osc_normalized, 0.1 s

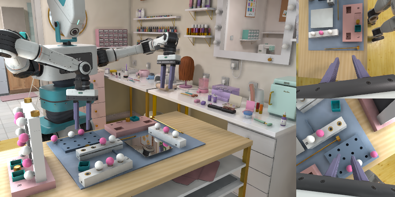R 381 -155 82, 10 -14 -98, -82 -58 0, 38. L 502 305 205, 8 -23 -97, -99 11 -11, 47. Base. Camera 1273 -780 503, -61 74 -27, 77 64 1

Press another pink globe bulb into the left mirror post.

[-0.081, 0.042, -0.002, -0.003, -0.007, -0.006, 0.40, 0.000, 0.000, 0.000, 0.000, 0.000, 0.000, 0.27, 0.000, 0.000, 0.000]
